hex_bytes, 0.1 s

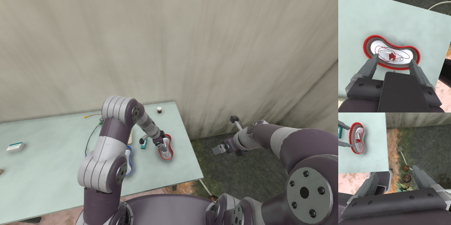R 257 501 291, -9 94 33, 95 -2 31, 94. L -39 688 432, 33 94 9, 23 1 -97, 87. Base. Camera 1577, 0 69 73, 100 0 0

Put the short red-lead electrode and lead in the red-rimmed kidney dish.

7FC7FF7FD8008008000008677ED7337F77FD828011800800800
